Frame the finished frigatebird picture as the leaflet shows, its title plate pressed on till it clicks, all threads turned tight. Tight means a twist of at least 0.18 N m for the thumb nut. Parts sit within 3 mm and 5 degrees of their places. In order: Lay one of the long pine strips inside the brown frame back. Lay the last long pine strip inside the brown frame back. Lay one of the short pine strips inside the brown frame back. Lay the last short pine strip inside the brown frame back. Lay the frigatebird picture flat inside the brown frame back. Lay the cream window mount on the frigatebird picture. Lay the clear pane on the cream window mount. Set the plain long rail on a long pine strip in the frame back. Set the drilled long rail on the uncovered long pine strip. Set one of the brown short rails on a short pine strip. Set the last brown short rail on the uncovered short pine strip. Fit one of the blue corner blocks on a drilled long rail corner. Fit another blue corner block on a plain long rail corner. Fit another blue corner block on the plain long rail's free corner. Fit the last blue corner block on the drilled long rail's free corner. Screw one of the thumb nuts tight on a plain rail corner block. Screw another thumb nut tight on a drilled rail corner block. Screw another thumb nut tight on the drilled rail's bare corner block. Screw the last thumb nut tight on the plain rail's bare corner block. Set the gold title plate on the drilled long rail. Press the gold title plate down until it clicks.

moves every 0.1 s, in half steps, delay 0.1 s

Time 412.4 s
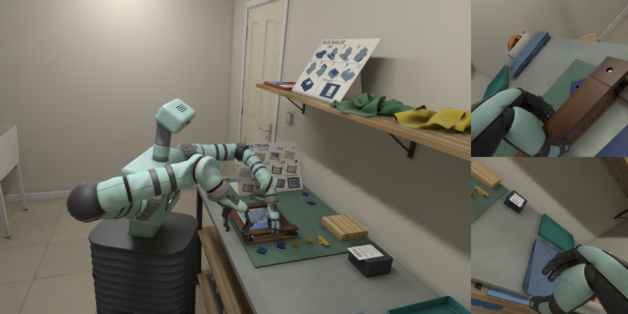C519 R504620444500600500599500490033t513517605i520562605m506562605e413590419 L547685549501600500470501595030t512484604i520441605m505441605e510624636

L498506500
L498516498
L498520498
L498520500t501483496i499508498m500508497
L496512502t500494499i500503499m500503499
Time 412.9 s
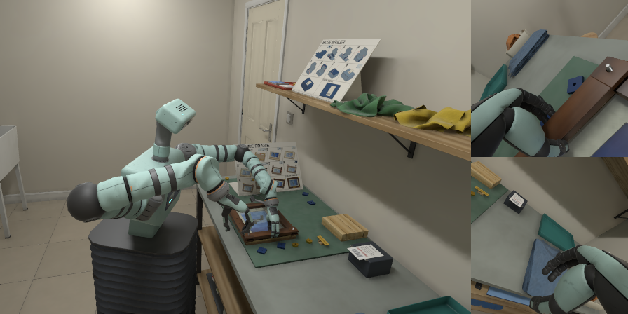C519 R504620444500600500599500490033t513517605i520562605m506562605e413590419 L547689548501600500470501595030t512484604i520441605m505441605e511627635

Lt500501500i500499500m500499500
L498498500t500501500i500499500m500499500
Lt500501500i500498500m500498500
Lt500502500i500497500m500498500
Lt500505500i500494500m500494500
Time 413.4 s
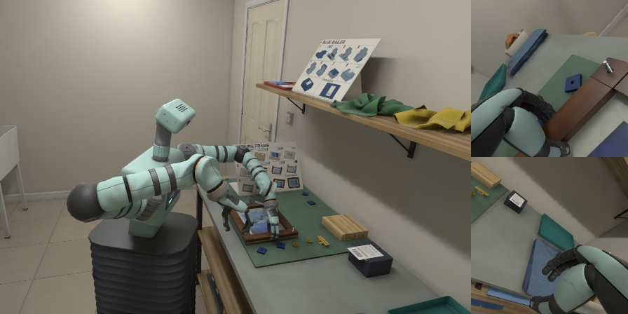C519 R504620444500600500599500490033t513517605i520562605m506562605e413590419 L547690548501600500470501595036t512487605i520438605m505438605e511627635

hold
Lt501503500i500496500
Lt501501500m501498500
Lt501499500
Lt500499500
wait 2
L498472502
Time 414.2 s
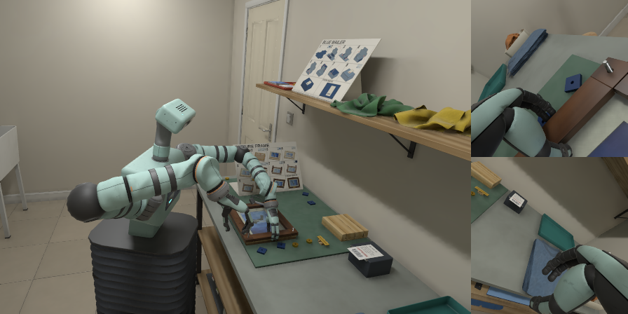C519 R504620444500600500599500490033t513517605i520562605m506562605e413590419 L547690548501600500470501595044t513490605i520433605m506433605e511627635

L500444500500502500500
L504432494500510500500
L510436488500520500500
L516462484500526500500
L520492478500530500500
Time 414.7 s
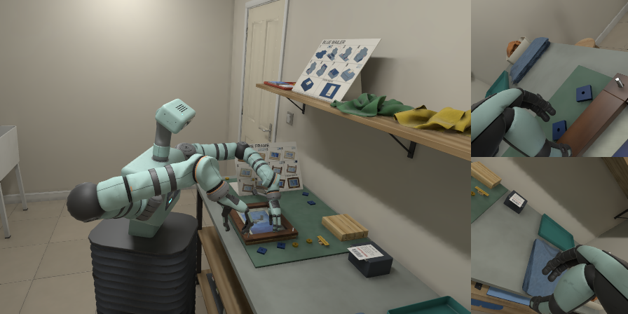C519 R504620444500600500599500490033t513517605i520562605m506562605e413590419 L549677546501600500480501598044t513489605i520433605m506433605e512622632

L520506478502534502500
L520508478500534500500
L520508478500532500500
L518508480500530500500
L514506484500526500500
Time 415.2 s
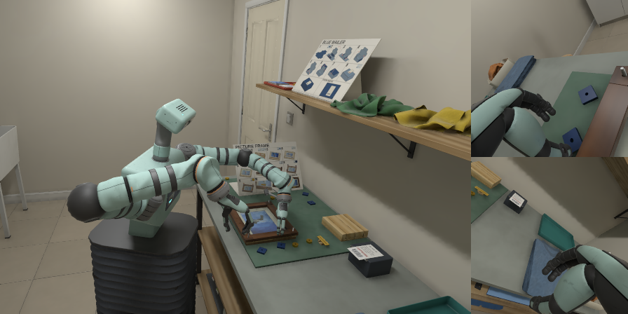C519 R504620444500600500599500490033t513517605i520562605m506562605e413590419 L555679540500600500511500599044t513489605i520433605m506433605e516629619

L508502488500518500500
L504500496500510498500
hold
hold
hold
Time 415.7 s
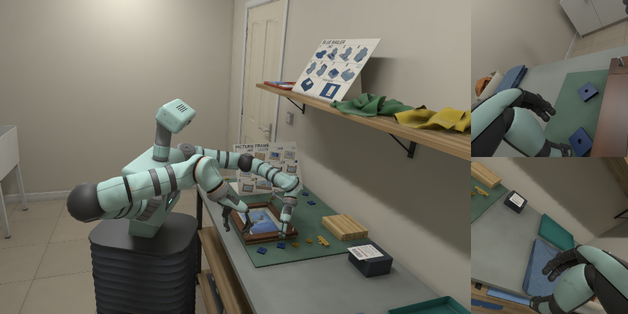C519 R504620444500600500599500490033t513517605i520562605m506562605e413590419 L557680537500600500523500597044t513489605i520433605m506433605e517631614

L498518502
L498536500e498516490
L498534500
L496526502
L496522504500500500500
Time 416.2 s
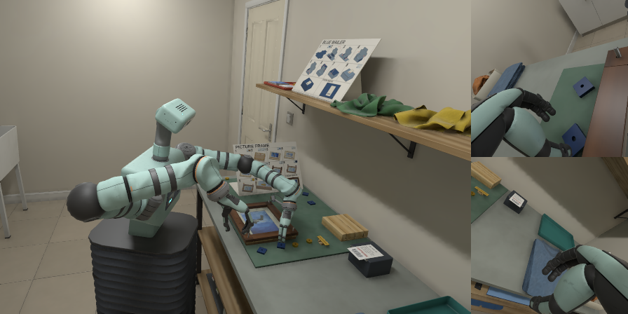C519 R504620444500600500599500490033t513517605i520562605m506562605e413590419 L557687537500600500523500597044t513489605i520433605m506433605e516634613

L498520504
L500522502
L498522500
L498520502
L498518502
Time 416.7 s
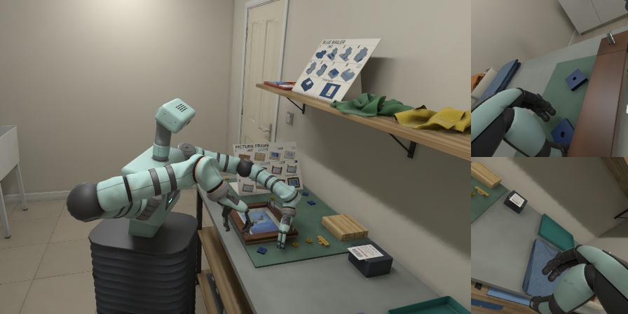C519 R504620444500600500599500490033t513517605i520562605m506562605e413590419 L557694537500600500523500597044t513489605i520433605m506433605e516638612

L498512502
hold
hold
Lt500499500
Lt500497500i500503500m500502500
Lt500495500i500505500m500505500
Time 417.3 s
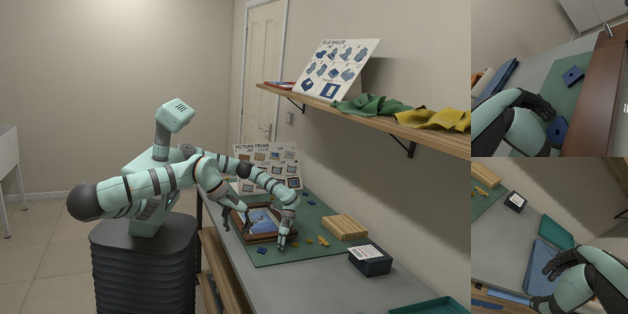C519 R504620444500600500599500490033t513517605i520562605m506562605e413590419 L557696537500600500523500597044t512489605i520433605m506433605e516639611

hold
Li500505500m500505500
Lt500495500i500505500m500504500
Li500505500m500504500
Lt500495500i500505500m500504500
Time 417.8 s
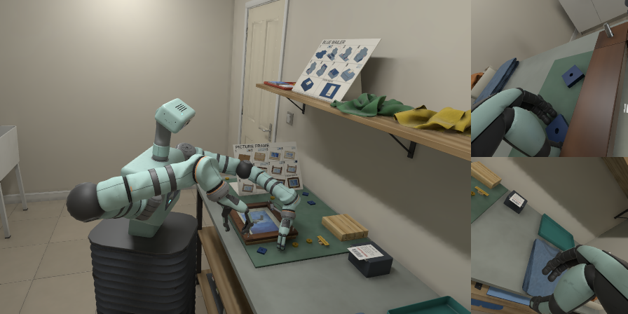C519 R504620444500600500599500490033t513517605i520562605m506562605e413590419 L557696537500600500523500597035t512487605i521438605m506440605e516639611

Lt500495500i499505500m500504500
Lt500498500i499506500m500502500
Lt500499500i499506500m500499500
Li500506500
Lt500497500i500502500m500501500
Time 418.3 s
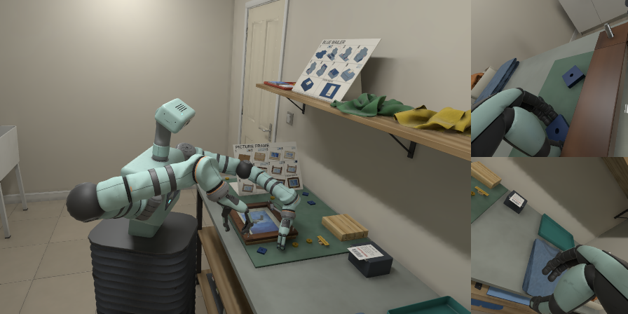C519 R504620444500600500599500490033t513517605i520562605m506562605e413590419 L557695537500600500523500597032t512486605i520442606m506441605e516639611

Lt501492499i500504499m500504499
Lt501487498i499506498m500506499
Lt501485497i499508498m500506498
hold
Lt501485497i499508498m499507498
Lt501486497
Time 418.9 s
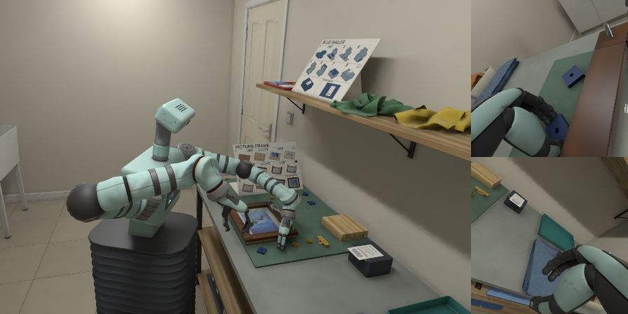C519 R504620444500600500599500490033t513517605i520562605m506562605e413590419 L557696537500600500523500597029t512484605i520442606m506442605e516639611

hold
L498496504
L498472504
L496440504
L488414504500496500500
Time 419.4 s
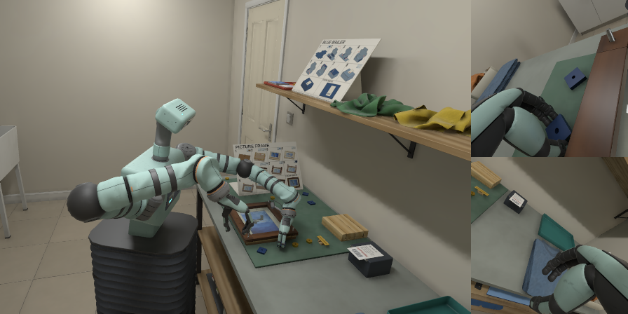C519 R504620444500600500599500490033t513517605i520562605m506562605e413590419 L557690538500600500523500597029t512484605i520443606m505442605e516636613

L474404504500490500500e504440532
L448430505500478500500e495444552
L426466509500468500500e487458564
L414488511498464502500e483464562
L410498511498464502500
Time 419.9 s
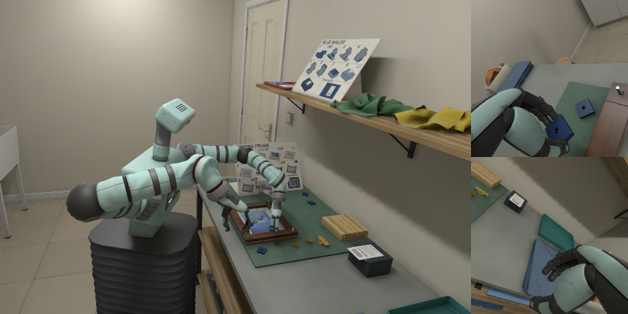C519 R504620444500600500599500490033t513517605i520562605m506562605e413590419 L542675539501600500500500600029t512484605i520443606m505442605e514622628

L412500509500464502500
L416500509500464502500
L428500507498470502500
L448498505500478502500
L472498504500488502500
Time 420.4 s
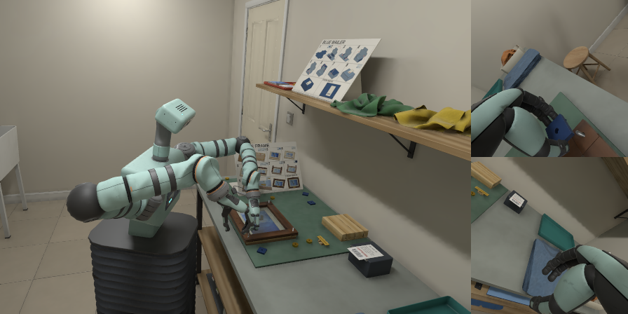C519 R504620444500600500599500490033t513517605i520562605m506562605e413590419 L522676541500600500472500596029t512484605i520443606m505442605e511614634

hold
L498498502
hold
L498500502
L498514500500500498500
L498526500500500496500
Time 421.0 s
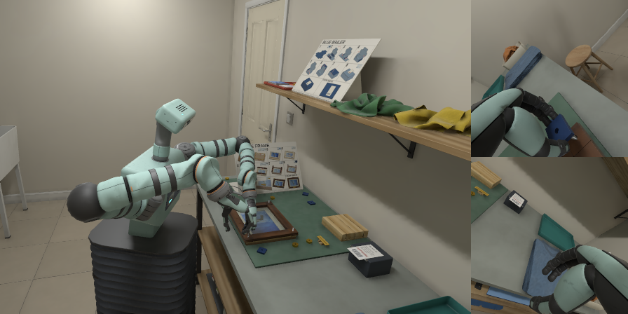C519 R504620444500600500599500490033t513517605i520562605m506562605e413590419 L521677541500600500470500595029t512484605i520443606m505442605e511616634

L498524500
L498516502
L498510502
L498504502
L500502504
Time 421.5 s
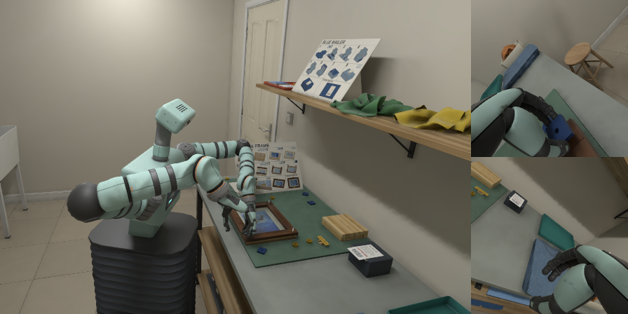C519 R504620444500600500599500490033t513517605i520562605m506562605e413590419 L521682540501600500470500595029t512484605i520443606m505442605e511619634

hold
L498498504
L494500502
L496500500
L498500498
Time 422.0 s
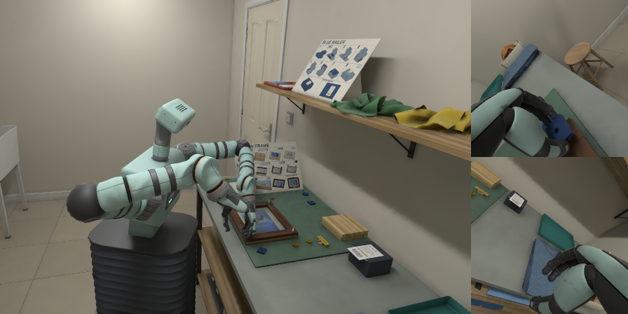C519 R504620444500600500599500490033t513517605i520562605m506562605e413590419 L521683540502600500470501595029t512484604i520443606m505442605e511620634

L500500500
L502498502
L500498502
L496500504
hold
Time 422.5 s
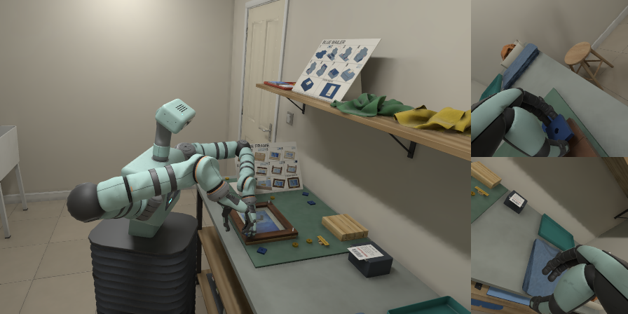C519 R504620444500600500599500490033t513517605i520562605m506562605e413590419 L521683540502600500470500595029t512484604i520443606m505442605e511620634

hold
hold
L498504502498498500500
L498510502
L500512502
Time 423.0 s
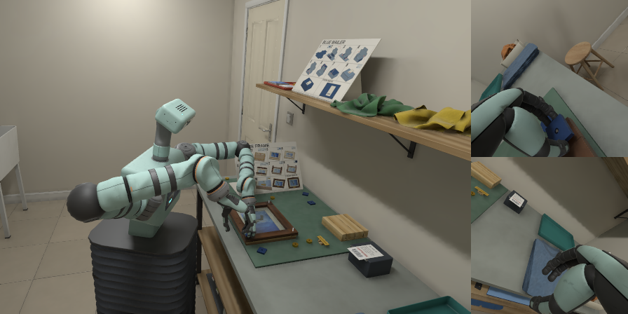C519 R504620444500600500599500490033t513517605i520562605m506562605e413590419 L521685540501600499469501595029t512484604i520443606m505442605e511621634

L500512502t501489498i499506498m500505498
L498508502498500500500t500496500i500502500m500502500
Lt500501500i500499500m500499500
Lt500501500i500499500m500499500
Lt500502500i500498500m500498500
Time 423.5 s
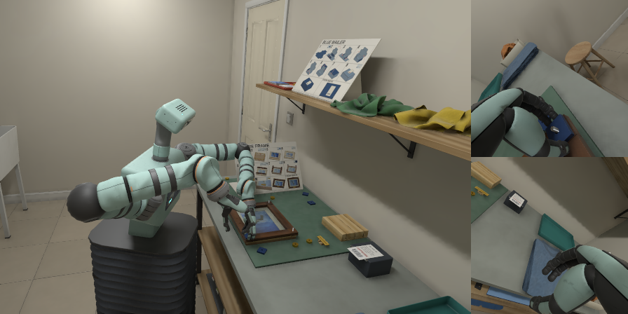C519 R504620444500600500599500490033t513517605i520562605m506562605e413590419 L521687540501600498469502595032t512486605i520441606m505441606e511623634

Lt500502500i500497500m500498500
Lt500505500i500493500m500493500
Lt501504500i500493500
Lt501501500
Lt501499500
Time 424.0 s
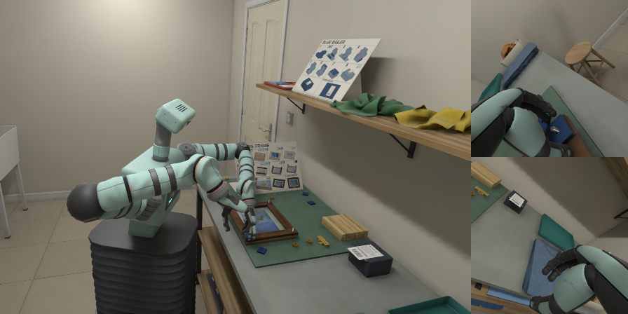C519 R504620444500600500599500490033t513517605i520562605m506562605e413590419 L521687540501600498469502595043t513490605i520434606m505434606e511623634

Lt500498500
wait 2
L498468500
L502442498500504500500t500501500i500499500m500499500
L510446492502518500500
L516462486502530500500
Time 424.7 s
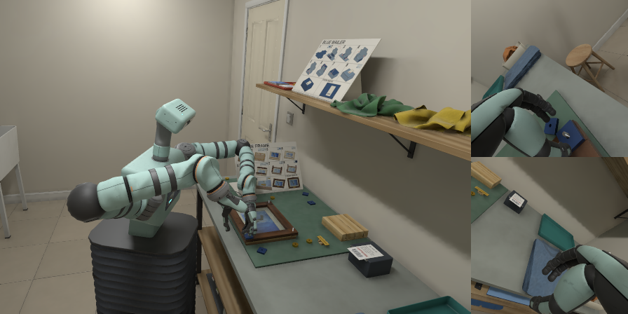C519 R504620444500600500599500490033t513517605i520562605m506562605e413590419 L522678539501600499475501597043t513489605i520433606m505433606e511617634

L520482482500536500500
L522498480500536500500
L520504480500536502500
L520506482500538500500
L520506482500538500500
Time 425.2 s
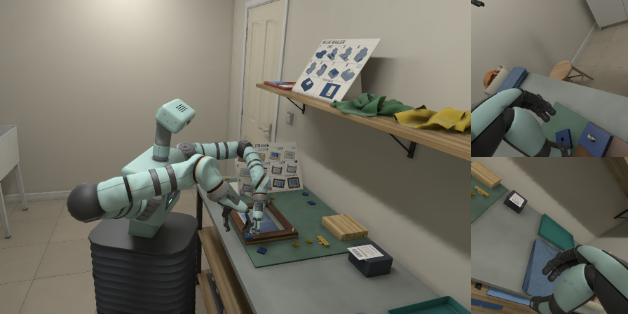C519 R504620444500600500599500490033t513517605i520562605m506562605e413590419 L529678534500600499509501600044t513489605i520432606m505433606e514620626

L520506482500536500500
L520506482500536498500
L520506482502536498500
L516504486502530500500
L510500490500520500500
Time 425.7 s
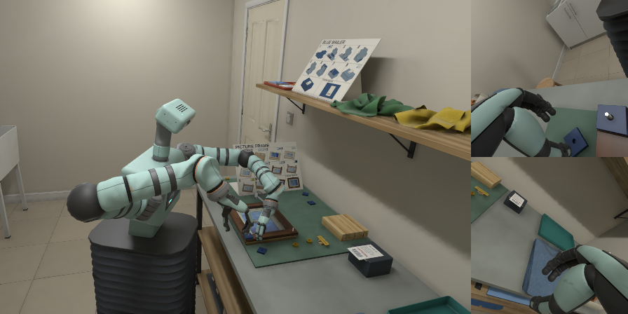C519 R504620444500600500599500490033t513517605i520562605m506562605e413590419 L535680529499600500541500591044t513489605i520432606m505433606e517627615

L504498496500510498500
hold
hold
hold
L500522502
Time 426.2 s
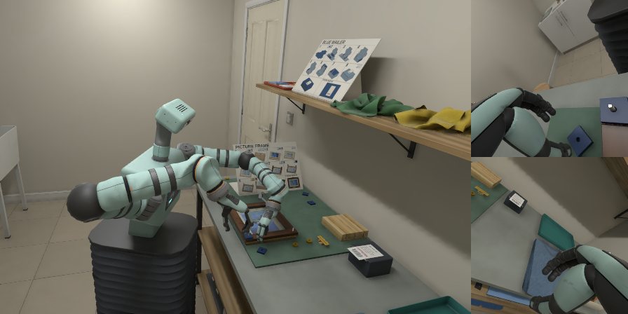C519 R504620444500600500599500490033t513517605i520562605m506562605e413590419 L535680528500600500545499589044t513489605i520432606m505433606e517628613

L500544502
L498552504498498500500
L498548504
L498542504
L498534502e498518490
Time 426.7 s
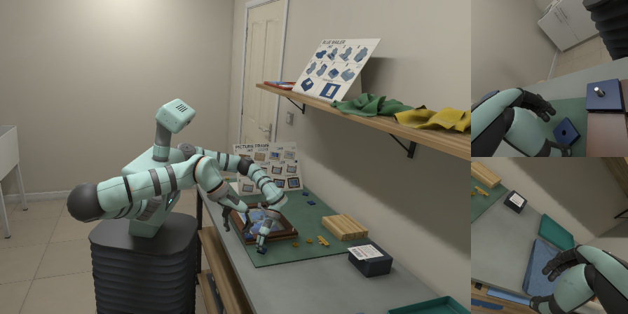C519 R504620444500600500599500490033t513517605i520562605m506562605e413590419 L536693528500600500544500590044t513489605i520432606m505433606e516636612

L498518500
L498504502
Lm500499500
hold
Lt500497500i500503500m500503500
Lt500495500i500505500m500505500
L498502502
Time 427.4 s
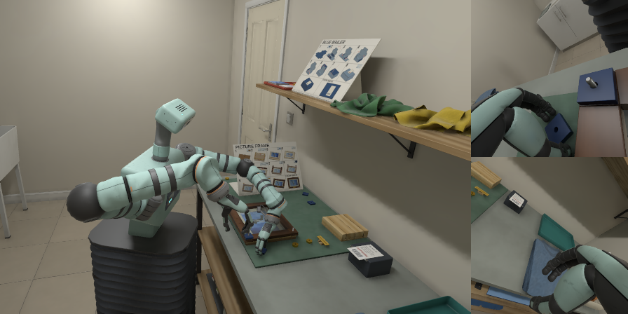C519 R504620444500600500599500490033t513517605i520562605m506562605e413590419 L535696528500600500544500590043t513489605i520433606m505434605e516637611

Lt500495500i500506500m500505500
Lt500495500i500506500m500505500
Lt500495500i500506500m500505500
L500502504t500495500i500507500m500505500
Lt500499500i499508500m501500500
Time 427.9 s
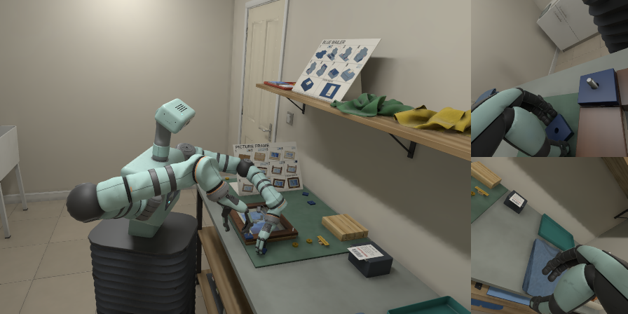C519 R504620444500600500599500490033t513517605i520562605m506562605e413590419 L535695528500600500544500590033t513485605i521438606m505441606e516637611

Li499508499
L500498504i499509499m500499499
L500474506i500509499
L500444504t500494499i500503499m499502499
L498414502t501487498i499503499m500504499
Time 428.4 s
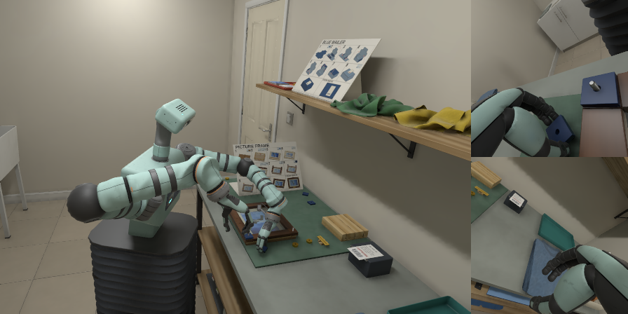C519 R504620444500600500599500490033t513517605i520562605m506562605e413590419 L536690528500600500544500590032t512487605i521444606m505441605e517634612

L498404508t502483497i499505498m500506499
L501428536500494500500i499507498m500506499e497454536
L507462570500486502500i499508498
L513486592500480502500
L517496602500476500500
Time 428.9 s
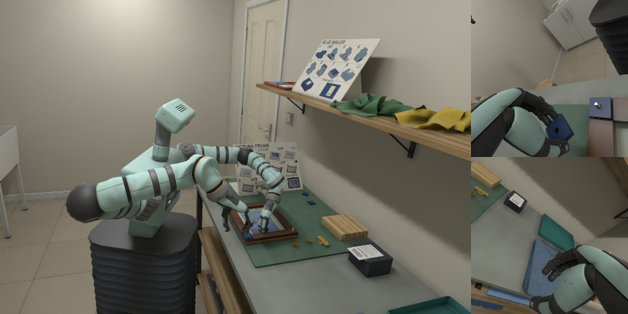C519 R504620444500600500599500490033t513517605i520562605m506562605e413590419 L537675541500600500536500593029t512484605i521442606m506442605e514624626

L516500606500476500500
L516498606500476502500e461488579
L514498604500476502500
L516500604502476500500
L516500604502476500500
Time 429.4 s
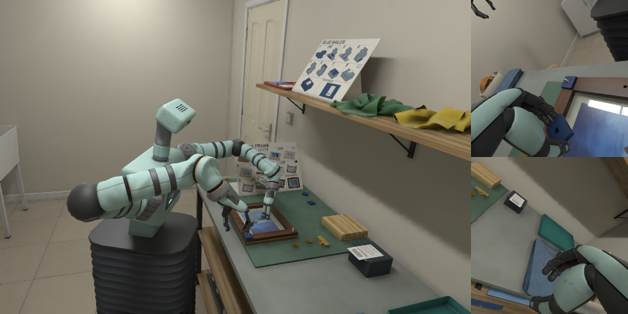C519 R504620444500600500599500490033t513517605i520562605m506562605e413590419 L542675570500600500513500599029t512484605i521442606m506442605e503621648

L516498604500476500500
L514498604500476500500
L514500604502476500500e451482543
L516500604502476500500e460482533
L517498602500476500500
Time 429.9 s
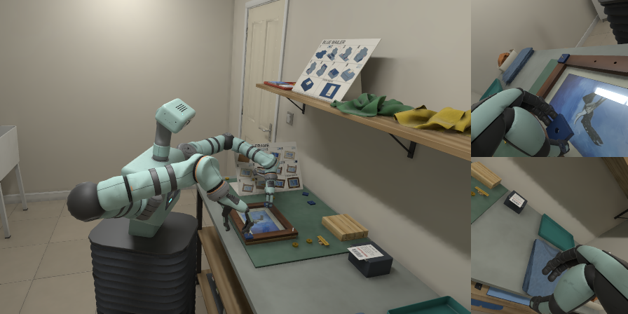C519 R504620445500600500599500490033t513517605i520562605m506562605e413590419 L547676598500600500490500599029t512484605i521442606m506442605e489617662

L517498602500476500500t502486497m499507497
L515498600502476500500
L511500582502480500500
L507498558500486500500
L504498530
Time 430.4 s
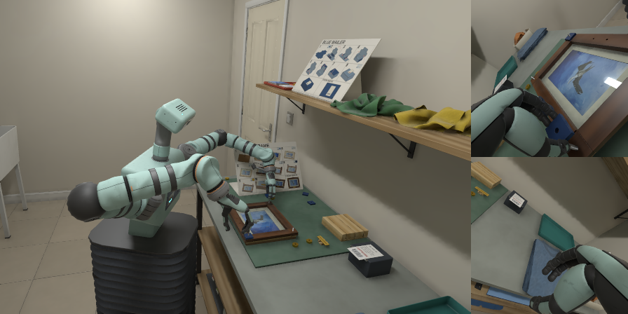C519 R504620445500600500599500490033t513517605i520562605m506562605e413590419 L551676622500600499471501596029t513484605i521442606m505442605e480616668

L500498510
L498496500502500500500
L498496498
hold
hold
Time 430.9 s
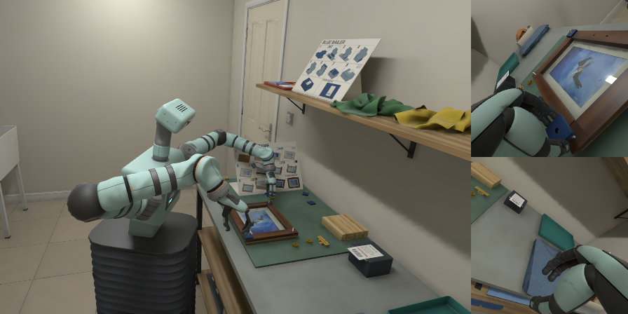C519 R504620445500600500599500490033t513517605i520562605m506562605e413590419 L551676623500600500470500595029t513484605i521442606m505442605e480616668

hold
hold
L498496498
hold
L498498498
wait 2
L498510498500502496500
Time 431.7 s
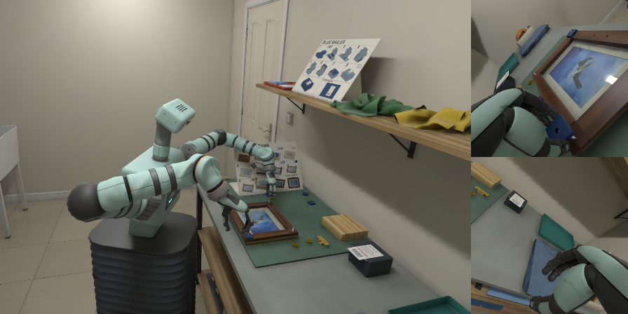C519 R504620445500600500599500490033t513517605i520562605m506562605e413590419 L551676623500600500470500595029t513484605i521442606m505442605e480616668

L498524496502502494500
L498524496
L498516498500500496500t500486497
L500508500
L498502502
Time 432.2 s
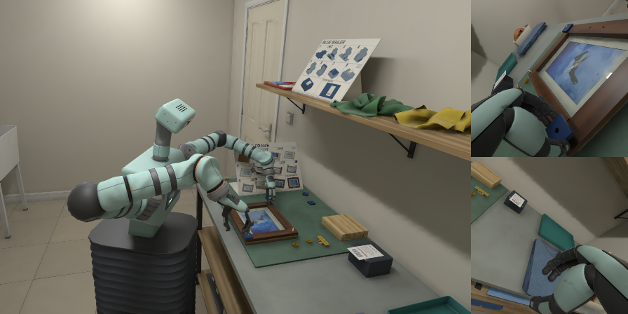C519 R504620445500600500599500490033t513517605i520562605m506562605e413590419 L552682622504600501471500596029t513484605i521442606m505442605e480618668

L498500502
L500500504
L498500502
L494498498
L494498496
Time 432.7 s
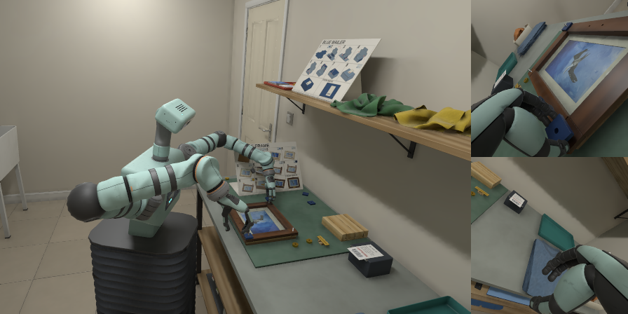C519 R504620445500600500599500490033t513517605i520562605m506562605e413590419 L551682622504600501471500596029t512484604i520443606m505442604e480618668

L498500496
L502500498
L504500500
L500500500
L496500502
